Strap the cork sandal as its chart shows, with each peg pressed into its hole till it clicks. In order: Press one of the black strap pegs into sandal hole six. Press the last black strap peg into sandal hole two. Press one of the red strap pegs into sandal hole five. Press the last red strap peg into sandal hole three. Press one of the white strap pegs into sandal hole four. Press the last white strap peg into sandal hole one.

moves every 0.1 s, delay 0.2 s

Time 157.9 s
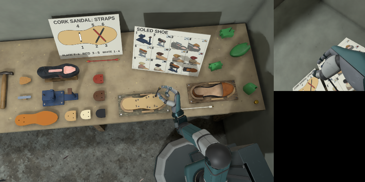C573 R536808342413482547550466580015t515525624i515568625m506544574e583750261

R504521502497493517500
R503522503497493517500
R503523503498493516500
R503521502498493515500
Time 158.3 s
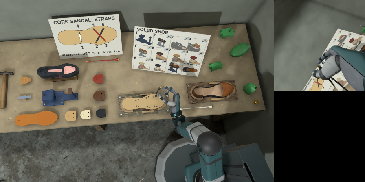C573 R538815343417461539548483586015t515525624i515568625m506544574e578758274

R502517502498494512500
R502512502499496509500
R501507501
R500502500500499501500
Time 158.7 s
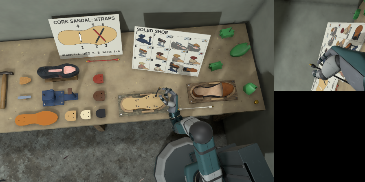C573 R539823344424445533542496591015t515525624i515568625m506544574e573769285

hold
hold
R497492506499500500500
R493484511499499500500
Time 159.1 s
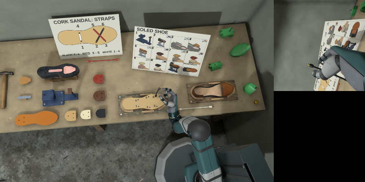C573 R540825344425441531540498592015t515525624i515568625m506544574e572771287

R491484510
R492488506
R496493503
R499497500500500500500
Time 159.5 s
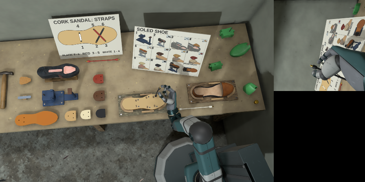C573 R537820347425441531539499592015t515525624i515568625m506544574e573768284

hold
hold
Rt500505500i499496500
hold
Ri500495500
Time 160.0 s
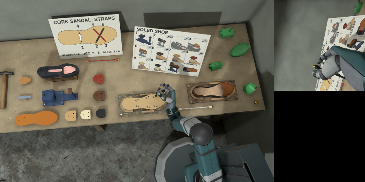C573 R536818348425442531538499592015t515525624i515568625m506544574e573766282

Rt500504500i501495500
Ri500495500
Rt500503500i500495500
Rt500504500i500495500
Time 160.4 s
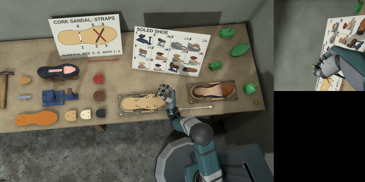C573 R536818348425442531538499592009t515530624i515564625m506543574e573766282

Rt500504500i501495500
Rt500502499i500497499
Rt501507498i502491497m500500498
Rt501513495i502486494m500500497
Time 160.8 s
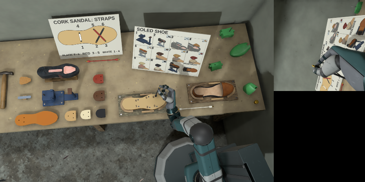C573 R536818348425442531538499592003t515533625i516558626m506543574e573766282

Rt502516495i503485494m500500497
Rt502517494i503485494m500500497
Rt502516495m500500497
Rm500500497
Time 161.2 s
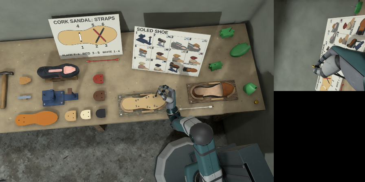C573 R536818348425442531538499592001t515534624i516556625m506544572e573766282

Rm500500497
hold
Rm500500497
hold
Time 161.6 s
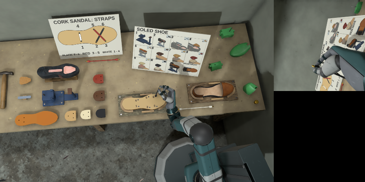C573 R536818348425442531538499592001t515534624i517556625m506544567e573766282

Rm500500497
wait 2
R500500499499502495500t504525490i503477489m500501499
R499499498497504490500t505533484i505469483
R498498496497505487500i505468482
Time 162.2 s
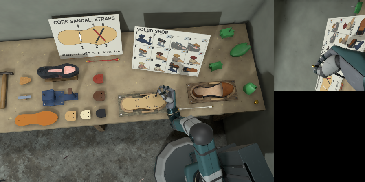C573 R536818348424443531539499592001t515535624i517556625m506544564e573766282

R496499496497505484500t505533484i506468482
R493500496496504482500
R492500495496504482500
R491500496497503482500
